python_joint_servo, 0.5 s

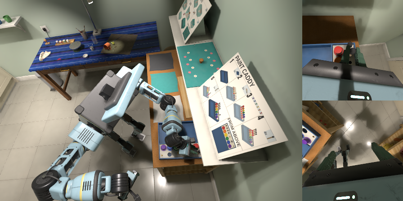R joints 7 131 37 105 126 -84 35, 469 -334 233, 0 0 -100, 0 -100 0, 110. L joints 110 1 -65 71 24 -96 68, 704 21 124, 67 20 -71, 26 -97 -3, 17. Torso joints 305. Base. Camera 672 -261 1127, -35 41 -84, 87 48 -12
right.servo_j([0.130, 2.284, 0.640, 1.837, 2.194, -1.466, 0.618])
right.gripper.move(0.110)
left.servo_j([1.913, 0.023, -1.141, 1.244, 0.419, -1.669, 1.194])
left.gripper.move(0.017)
torso.move(0.305)
base.move(0.000, 0.000, 0.000)

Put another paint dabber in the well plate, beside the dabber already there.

left.servo_j([1.898, 0.026, -1.147, 1.250, 0.409, -1.661, 1.201])
left.gripper.move(0.012)
